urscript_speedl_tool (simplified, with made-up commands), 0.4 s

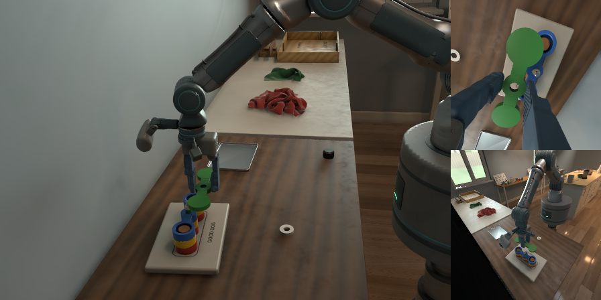R -111 575 935, -4 100 1, -99 -4 12, 41. Base. Camera 725, -3 45 89, 100 6 0

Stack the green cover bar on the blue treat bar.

speedl(in_tool([0.058, 0.085, 0.025, 0.01, 0.01, -0.01]), a=5)
rq_move(155)
set_base([0.000, 0.000, 0.000])
